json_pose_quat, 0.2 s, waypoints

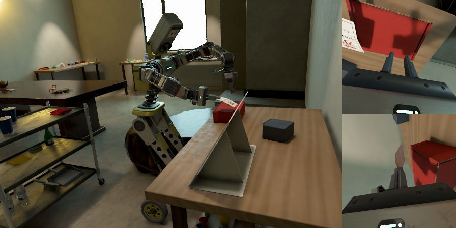R 460 -123 150, 98 10 -16, -16 2 -99, 0. L 524 19 164, 14 -1 -99, 3 100 0, 28. Base. Camera 735 -1606 537, -35 89 -30, 94 34 -8
{"right": {"position": [0.460, -0.123, 0.150], "rotation": [0.489, -0.555, 0.521, -0.426], "gripper": 0.000}, "left": {"position": [0.524, 0.019, 0.164], "rotation": [0.069, 0.016, 0.997, -0.001], "gripper": 0.028}, "base": [0.000, 0.000, 0.000]}

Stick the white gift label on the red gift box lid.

{"right": {"position": [0.454, -0.049, 0.132], "rotation": [0.511, -0.578, 0.491, -0.405]}, "left": {"position": [0.545, -0.040, 0.163], "rotation": [0.055, 0.022, 0.998, -0.003]}}
